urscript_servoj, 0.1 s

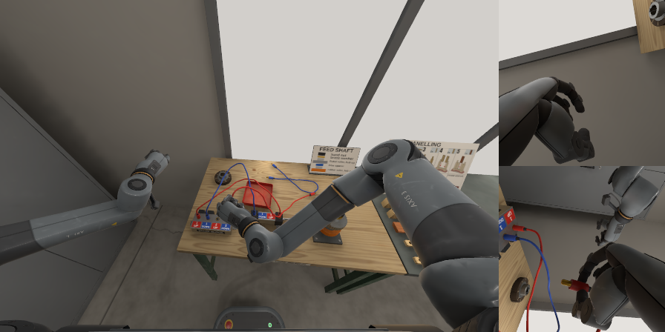R joints 80 34 -126 114 -37 -74 75, 465 63 243, 89 -1 -45, 15 95 28, 2, tips 18 32 106, 25 56 109, 6 45 63, -14 43 56. L joints 22 85 -58 114 -32 -51 54, 597 379 320, 62 69 -39, -78 59 -19, 14, tips 18 -25 108, 26 -68 109, 6 -44 75, -13 -40 67. Torso joints 815. Base. Camera 131 0 772, 70 0 -71, 0 -100 0
servoj([1.3919, 0.6000, -2.1941, 1.9969, -0.6385, -1.2831, 1.3020]) # right
rq_move(250) # right
set_thumb([0.018, 0.032, 0.106]) # right
set_index([0.025, 0.056, 0.109]) # right
set_middle([0.006, 0.045, 0.063]) # right
set_ring([-0.014, 0.043, 0.056]) # right
servoj([0.3923, 1.4881, -1.0131, 1.9922, -0.5587, -0.8816, 0.9511]) # left
rq_move(218) # left
set_thumb([0.018, -0.025, 0.108]) # left
set_index([0.026, -0.068, 0.109]) # left
set_middle([0.006, -0.044, 0.075]) # left
set_ring([-0.013, -0.040, 0.067]) # left
set_torso([0.815])
set_base([0.000, 0.000, 0.0000])

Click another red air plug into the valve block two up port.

servoj([1.3993, 0.5007, -2.2111, 1.7458, -0.8181, -1.0458, 1.4819]) # right
rq_move(254) # right
set_thumb([0.021, 0.048, 0.099]) # right
set_index([0.024, 0.042, 0.100]) # right
set_middle([0.006, 0.045, 0.064]) # right
set_ring([-0.013, 0.042, 0.056]) # right
servoj([0.3924, 1.4889, -1.0127, 1.9926, -0.5578, -0.8807, 0.9511]) # left
rq_move(217) # left
set_ring([-0.013, -0.041, 0.066]) # left
